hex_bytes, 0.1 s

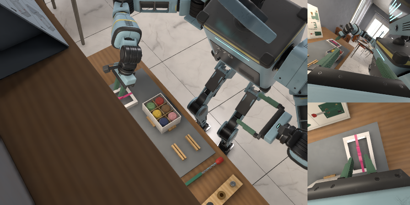R -118 1133 777, -28 94 -18, -54 0 84, 32. L 365 922 564, -70 7 71, 65 -34 68, 110. Camera 1232, 3 84 54, 100 -3 0

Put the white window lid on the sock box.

7FD7FE82B800800800B58800800800800800800000
